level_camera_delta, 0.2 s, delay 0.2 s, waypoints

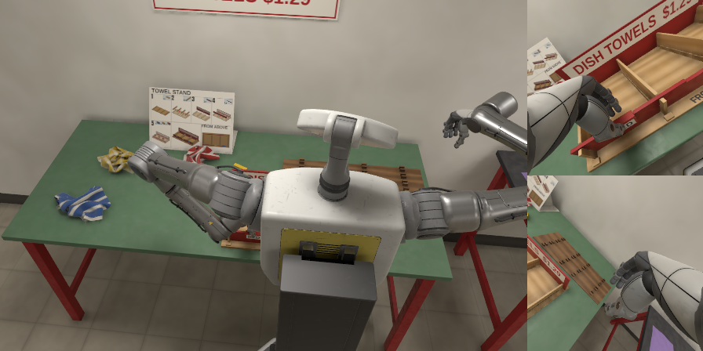R 666 895 1111, 0 100 0, -16 0 99, 40, tips 14 23 134, 24 79 136, 6 78 135, -11 79 132. L -16 1271 1004, 14 99 0, -18 3 -98, 23, tips 15 -30 134, 25 -69 135, 6 -69 135, -12 -67 131. Base. Camera 1363, 1 70 72, 100 -1 0

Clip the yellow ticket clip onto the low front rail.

R500500500500501500499t500500500m500499500 L500487500500500500513t499505500i500493500m500493500r500490500 B500500500
